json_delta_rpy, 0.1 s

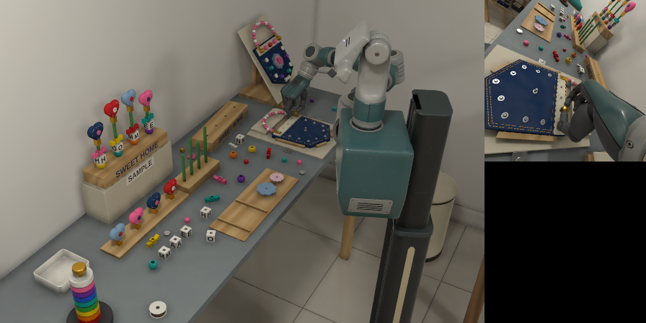R 225 -623 48, 0 2 -100, 71 70 1, 5, tips 17 33 107, 18 59 108, 6 45 63, -10 43 56, -22 42 51. Base. Camera 225 1274 1155, 8 -82 -57, -100 -10 0

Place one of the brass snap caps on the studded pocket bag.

{"arm": {"position": {"x": -1.9, "y": -4.8, "z": -0.1}, "grip": 0.00}}
